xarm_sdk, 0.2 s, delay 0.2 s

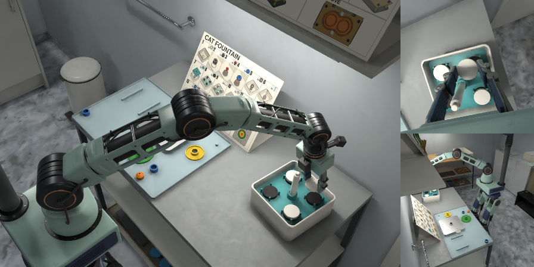R 671 -321 140, 24 -3 -97, -12 -99 0, 47. Base. Camera -137 -694 1205, 46 52 -72, 74 -67 -1
arm.set_servo_cartesian([671.2, -320.9, 140.1, -179.9, -13.9, -7.0])
arm.set_gripper_position(290)
base.move(0.0, 0.0, 0.0)

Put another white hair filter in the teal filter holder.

arm.set_servo_cartesian([669.7, -338.1, 111.2, -180.2, -14.2, -7.5])
arm.set_gripper_position(237)
base.move(0.0, 0.1, 0.0)
